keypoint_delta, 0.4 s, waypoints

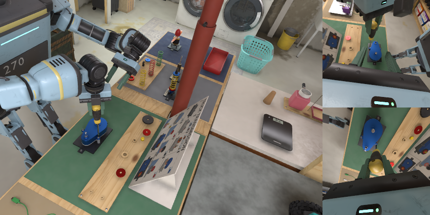R -148 662 584, 1 100 -2, 96 0 27, 32. L -100 614 708, -43 61 -67, -84 1 54, 55. Base. Camera 884, 12 71 69, 99 -16 0

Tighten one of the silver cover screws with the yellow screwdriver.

R500500501542499495459500503 L500500500500499499500499499 B499500500
